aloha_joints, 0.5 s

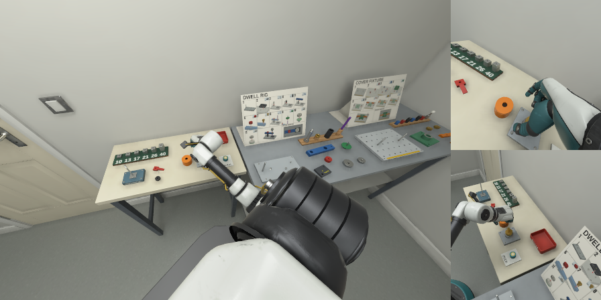R joints 6 18 106 8 -65 36, 510 -326 96, 23 19 -95, 89 -44 13, 45, tips 15 6 125, 15 87 126, 6 44 75, -10 40 66, -22 39 59. Torso joints 444. Base. Head -47 49. Camera 44 -62 694, 44 -48 -76, -74 -68 0
[0.099, 0.312, 1.842, 0.140, -1.129, 0.629, 0.46, 0.015, 0.006, 0.125, 0.015, 0.087, 0.126, 0.006, 0.044, 0.075, -0.010, 0.040, 0.066, -0.022, 0.039, 0.059, 0.444, 0.000, 0.000, 0.000, -0.827, 0.853]

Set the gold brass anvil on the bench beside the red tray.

[-0.048, 0.271, 1.905, -0.241, -1.131, 1.417, 0.47, 0.016, 0.006, 0.125, 0.015, 0.087, 0.126, 0.006, 0.044, 0.075, -0.010, 0.040, 0.066, -0.021, 0.039, 0.059, 0.444, 0.000, 0.000, 0.000, -0.826, 0.853]
